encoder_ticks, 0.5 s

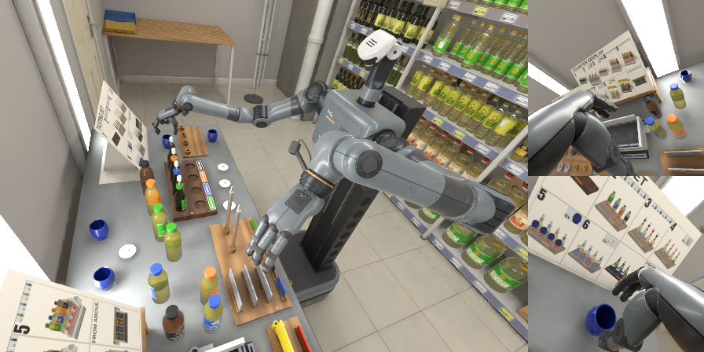R joints 35 35 5 61 24 -64 6, 690 -515 91, 0 -1 -100, 96 -27 0, 64, tips 16 6 124, 27 87 124, 6 87 125, -13 40 66. L joints 66 99 -45 99 -99 79 -136, 558 377 378, 0 0 -100, -91 -42 0, 96, tips 17 13 122, 29 -106 123, 6 -107 125, -18 -107 121. Torso joints 686. Base. Camera 769 637 815, -39 -66 -64, -91 37 17
2448,2441,2106,2737,2319,1315,2117,64,16,6,124,27,87,124,6,87,125,-13,40,66,2797,3175,1531,3169,921,2944,506,96,17,13,122,29,-106,123,6,-107,125,-18,-107,121,686,0,0,2048

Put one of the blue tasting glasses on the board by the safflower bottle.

2439,2428,2102,2708,2318,1360,2113,63,16,6,124,27,87,124,6,87,125,-13,40,66,2797,3175,1531,3169,921,2944,506,96,17,13,122,29,-106,123,6,-107,125,-18,-107,121,686,0,0,2048
